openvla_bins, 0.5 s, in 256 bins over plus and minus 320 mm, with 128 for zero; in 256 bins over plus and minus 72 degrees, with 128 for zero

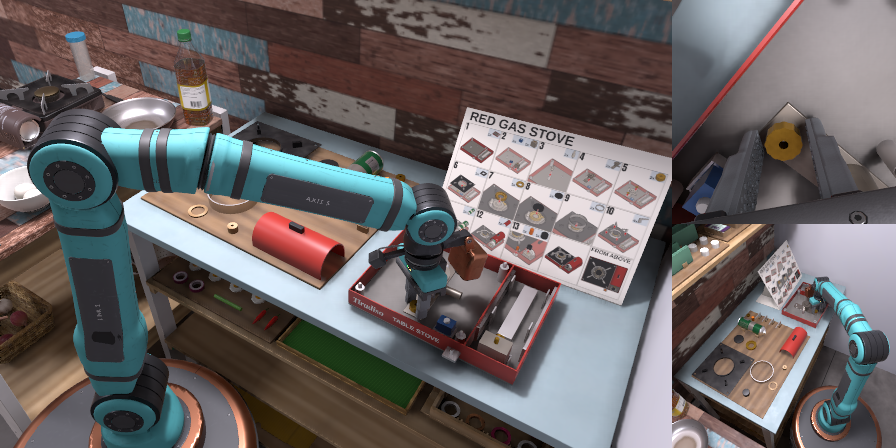R 156 157 1063, 0 77 63, -35 -59 73, 33. Camera 830, 0 -77 -64

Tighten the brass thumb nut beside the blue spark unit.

128 128 128 127 49 62 78
